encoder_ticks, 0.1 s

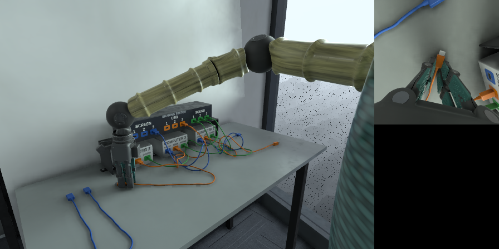R joints 98 6 65 82 -78 -67 16, 767 171 20, 1 1 -100, 82 -57 0, 15. Torso joints 620. Camera 79 353 430, 81 -50 -30, -53 -85 -2
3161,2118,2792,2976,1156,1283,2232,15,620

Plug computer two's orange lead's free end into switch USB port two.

3178,2129,2803,2988,1166,1268,2241,0,620
